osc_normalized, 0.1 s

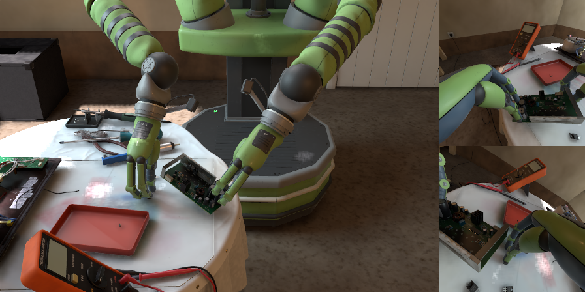R 823 -240 17, 1 -1 -100, 95 -32 2, 11, tips 15 28 146, 23 53 144, 6 54 144. L 867 -78 58, -11 -48 -87, -98 21 1, 24, tips 15 -20 147, 25 -56 146, 6 -61 143. Camera 1600 -34 604, -85 -6 -52, -6 100 -2

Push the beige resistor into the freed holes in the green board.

[0.000, 0.000, 0.000, 0.000, 0.000, 0.000, 0.99, 0.000, 0.006, -0.003, 0.000, -0.009, 0.000, 0.000, -0.008, 0.000, 0.000, 0.000, 0.000, 0.000, 0.000, 0.000, 0.86, 0.000, 0.000, 0.000, 0.000, 0.000, 0.000, 0.000, 0.000, 0.000]
